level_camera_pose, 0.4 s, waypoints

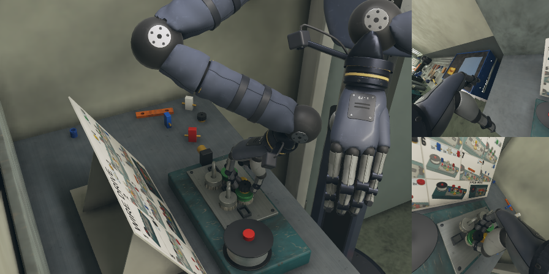R 89 762 796, 1 100 -1, -85 1 52, 25, tips 15 26 125, 24 66 126, 6 66 125, -10 40 65, -21 39 58. L 194 501 539, 0 100 0, 26 0 97, 96, tips 15 12 123, 21 -106 124, 4 -106 125, -13 -107 122, -28 -104 102. Camera 1739, 0 62 78, 100 0 0
R522691449501600499415501552025t500500500i500500500m500500500r500500500l500500500 L549625385500600500526500597096t500500500i500500500m500500500r500500500l500500500

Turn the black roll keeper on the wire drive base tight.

R522691449500600500411500545007t500509498i499494498m500495498l500500501 L548625385
